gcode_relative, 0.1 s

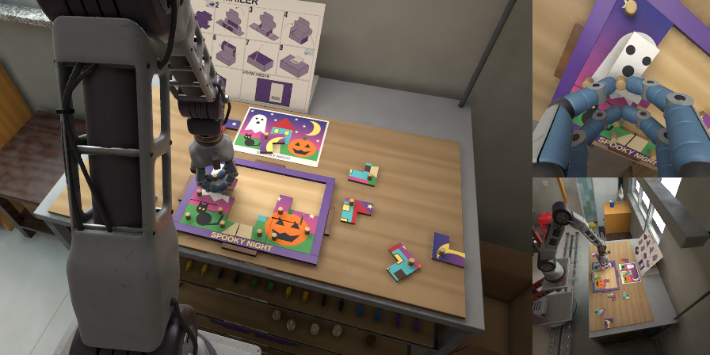R 679 73 949, 0 0 -100, 55 -83 0, 7, tips 19 -11 146, 18 12 146, -18 6 144, -18 -6 144. Base. Camera 156 -192 1677, 60 17 -78, 26 -97 -1

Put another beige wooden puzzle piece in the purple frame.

G91 G1 X-0.2 Y-1.3 Z-5.2 A-0.1 B-1.6 C-0.2 S0.0
